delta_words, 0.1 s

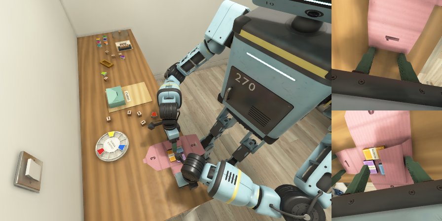R 30 718 353, 9 96 -25, -31 26 91, 75. L 99 761 175, 1 100 -4, 95 0 32, 48. Base. Camera 1573, 0 79 62, 100 0 0

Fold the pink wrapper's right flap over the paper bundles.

R left 6 down 14 away 17 tipaway 7 tipleft 3 close 20 L left 1 down 1 away 3 tipaway 0 B500500500
